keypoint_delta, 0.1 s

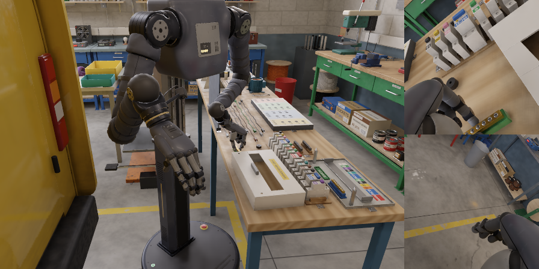R -47 381 599, 0 100 0, 73 0 -68, 96, tips 15 -12 123, 21 106 124, 4 106 125, -13 107 122, -28 104 102. L 167 635 1247, 0 100 0, -97 0 -25, 2, tips 15 -34 125, 16 -59 126, 6 -44 74, -10 -40 66, -21 -39 60. Base. Camera 664, 0 41 91, 100 0 0

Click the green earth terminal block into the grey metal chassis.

R500500500t500500500 L500500500504501501496501499t500494498i501508497m500500497r500500497l500500497
